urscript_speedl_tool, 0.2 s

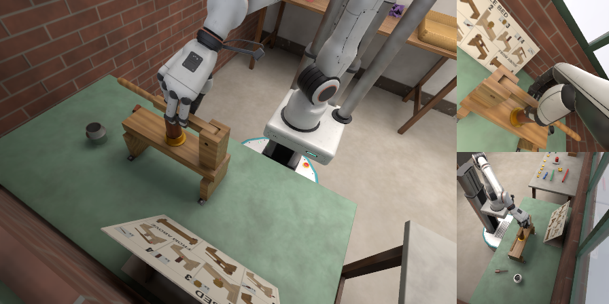R -70 459 454, -17 98 8, -51 -2 -86, 19, tips 21 45 176, 34 85 178, 9 86 178, -15 61 79, -31 60 72. Base. Camera 757, 9 80 59, 99 -11 0

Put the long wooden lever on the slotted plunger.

speedl(in_tool([0.003, 0.000, 0.011, -0.04, 0.02, 0.01]), a=5)
rq_move(247)
set_thumb([0.000, 0.000, 0.000])
set_index([0.000, 0.000, 0.000])
set_middle([0.000, 0.000, 0.000])
set_ring([0.000, 0.000, 0.000])
set_little([0.000, 0.000, 0.000])
set_base([0.000, 0.000, 0.00])
